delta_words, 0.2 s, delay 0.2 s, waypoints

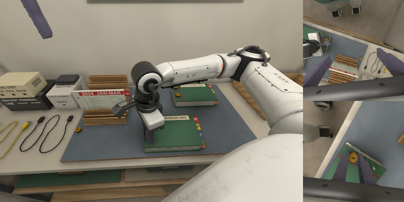R -13 410 240, 0 100 0, -43 0 90, 24. L -203 36 145, 0 100 0, -87 0 -50, 128. Base. Head -30 43. Camera 493, 0 69 73, 100 0 0

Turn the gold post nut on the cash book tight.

R down 1 cw 54 close 24 L right 0 B500500500 E501500
